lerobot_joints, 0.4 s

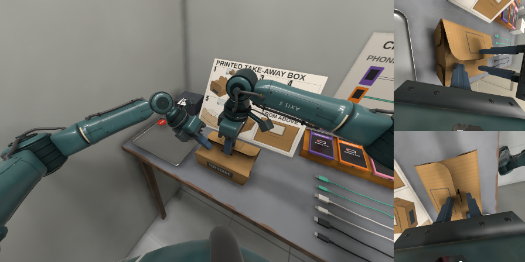R joints 85 20 -81 89 -95 97 2, 474 -44 101, 0 0 -100, -92 40 0, 32. L joints 65 36 -67 94 97 -65 18, 487 28 84, 1 -68 -74, -52 -63 58, 0. Torso joints 324. Base. Head 8 40. Camera 113 12 462, 76 11 -64, 14 -99 0
{"right_j1.pos": 84.7, "right_j2.pos": 19.6, "right_j3.pos": -81.2, "right_j4.pos": 89.2, "right_j5.pos": -95.3, "right_j6.pos": 96.8, "right_j7.pos": 2.4, "right_grip.pos": 29, "left_j1.pos": 65.3, "left_j2.pos": 35.6, "left_j3.pos": -66.9, "left_j4.pos": 94.1, "left_j5.pos": 97.0, "left_j6.pos": -65.1, "left_j7.pos": 17.7, "left_grip.pos": 0, "t1.pos": 324.3, "forward.pos": 0.0, "left.pos": 0.0, "turn_left.pos": 0.0, "pan.pos": 8.1, "tilt.pos": 40.1}

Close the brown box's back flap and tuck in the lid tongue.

{"right_j1.pos": 83.1, "right_j2.pos": 19.6, "right_j3.pos": -82.3, "right_j4.pos": 89.8, "right_j5.pos": -96.5, "right_j6.pos": 95.3, "right_j7.pos": 3.0, "right_grip.pos": 29, "left_j1.pos": 65.2, "left_j2.pos": 35.6, "left_j3.pos": -67.0, "left_j4.pos": 94.1, "left_j5.pos": 96.8, "left_j6.pos": -65.0, "left_j7.pos": 17.8, "left_grip.pos": 0, "t1.pos": 324.1, "forward.pos": 0.0, "left.pos": 0.3, "turn_left.pos": 0.0, "pan.pos": 8.2, "tilt.pos": 40.1}
